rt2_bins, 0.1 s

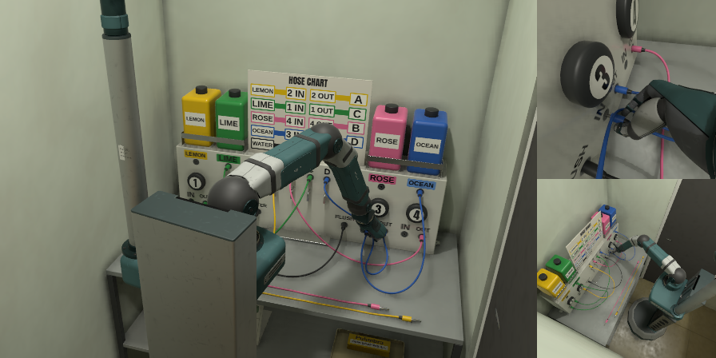R 741 -147 75, 54 48 -69, 16 -87 -47, 7, tips 15 31 124, 15 63 125, 7 43 74. Base. Camera -816 -519 1072, 80 39 -45, 45 -89 1

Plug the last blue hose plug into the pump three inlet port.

0 128 128 128 128 128 128 250 128 130 128 128 125 128 128 128 128 128 128 128
